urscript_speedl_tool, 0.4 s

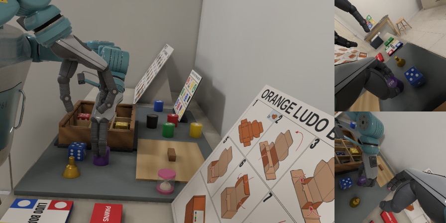R -146 163 586, 0 100 0, 91 0 41, 44, tips 15 18 124, 21 76 126, 5 77 126. L -133 293 693, 0 100 0, -8 0 100, 32, tips 16 -24 124, 21 -70 125, 4 -71 125. Base. Camera 347, 3 26 96, 99 -10 0

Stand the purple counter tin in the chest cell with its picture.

speedl(in_tool([0.000, 0.000, 0.000, 0.00, 0.00, 0.00]), a=5) # right
rq_move(138) # right
set_thumb([0.000, 0.000, 0.000]) # right
set_index([0.000, 0.000, 0.000]) # right
set_middle([0.000, 0.000, 0.000]) # right
speedl(in_tool([0.003, 0.010, -0.069, 0.00, 0.00, 0.00]), a=5) # left
rq_move(210) # left
set_thumb([0.000, 0.000, 0.000]) # left
set_index([0.000, 0.000, 0.000]) # left
set_middle([0.000, 0.000, 0.000]) # left
set_base([0.000, 0.000, 0.000])
